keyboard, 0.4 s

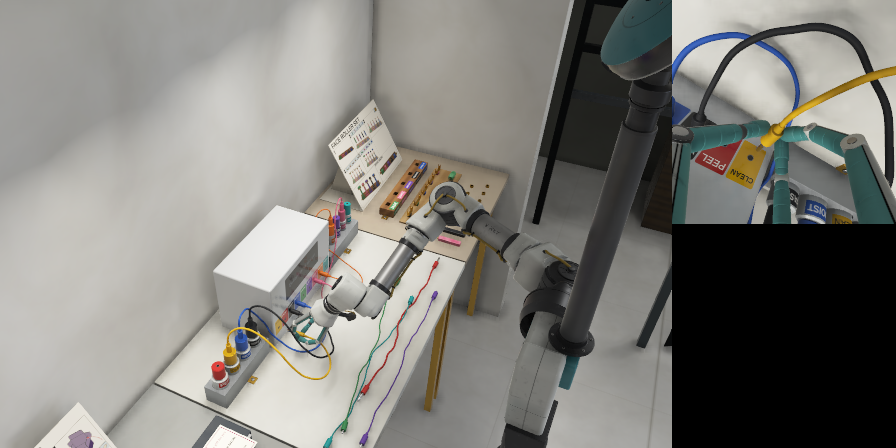R -109 1421 1264, -48 86 20, -38 0 -92, 7, tips 0 -22 197, 3 -1 199, -4 -1 199. Base. Camera 2341, 0 62 79, 100 0 0

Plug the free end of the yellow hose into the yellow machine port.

> a8 r1 w3 q1 z25
